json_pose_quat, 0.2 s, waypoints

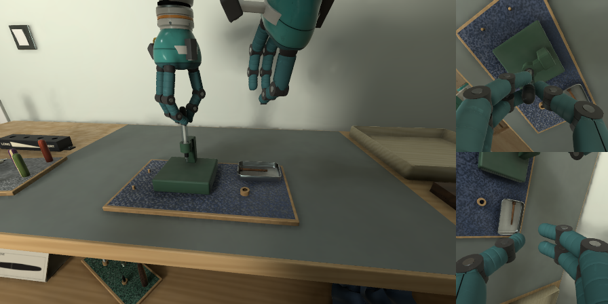R 546 3 1016, 53 20 -82, 77 27 57, 14, tips 0 -17 146, 12 15 147, -12 15 146. L 571 154 958, 0 0 -100, 84 -54 0, 2, tips 0 10 145, 12 -9 147, -12 -10 147. Base. Head 8 25. Camera 199 13 1058, 90 13 -42, 14 -99 0
{"right": {"position": [0.546, 0.003, 1.016], "rotation": [0.168, 0.549, 0.780, 0.248], "gripper": 0.014, "thumb": [0.000, -0.017, 0.146], "index": [0.012, 0.015, 0.147], "middle": [-0.012, 0.015, 0.146]}, "left": {"position": [0.571, 0.154, 0.958], "rotation": [0.001, -0.877, -0.480, -0.003], "gripper": 0.002, "thumb": [0.000, 0.010, 0.145], "index": [0.012, -0.009, 0.147], "middle": [-0.012, -0.010, 0.147]}, "base": [0.000, 0.000, 0.000], "head": [0.140, 0.435]}

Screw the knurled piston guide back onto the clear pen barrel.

{"right": {"position": [0.545, 0.002, 1.017], "rotation": [0.162, 0.548, 0.782, 0.247], "gripper": 0.016, "index": [0.012, 0.016, 0.146], "middle": [-0.012, 0.014, 0.147]}, "left": {"rotation": [0.000, -0.970, -0.245, -0.003], "gripper": 0.000, "thumb": [0.000, 0.000, 0.142], "index": [0.012, -0.002, 0.144], "middle": [-0.012, -0.003, 0.145]}}
